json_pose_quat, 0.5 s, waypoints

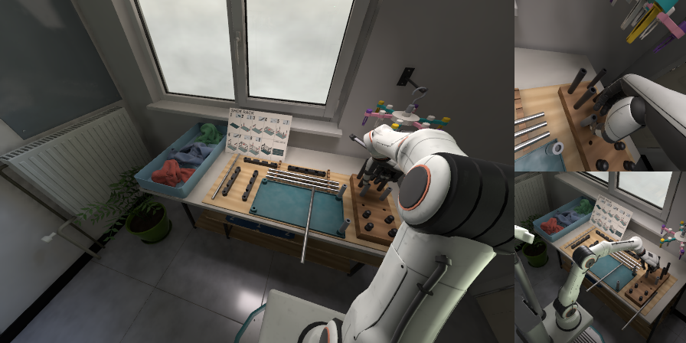R 703 -158 164, 0 1 -100, 62 -79 -1, 28, tips 22 42 176, 34 91 178, 9 92 178, -14 57 93, -31 56 84. Base. Camera 21 180 731, 70 22 -68, 29 -96 0
{"arm": {"position": [0.703, -0.158, 0.164], "rotation": [0.003, -0.945, -0.327, 0.000], "gripper": 0.028, "thumb": [0.022, 0.042, 0.176], "index": [0.034, 0.091, 0.178], "middle": [0.009, 0.092, 0.178], "ring": [-0.014, 0.057, 0.093], "little": [-0.031, 0.056, 0.084]}, "base": [0.000, 0.000, 0.000]}

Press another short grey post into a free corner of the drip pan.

{"arm": {"position": [0.704, -0.160, 0.126], "rotation": [0.001, -0.945, -0.326, 0.002], "thumb": [0.022, 0.041, 0.176], "little": [-0.030, 0.056, 0.085]}}
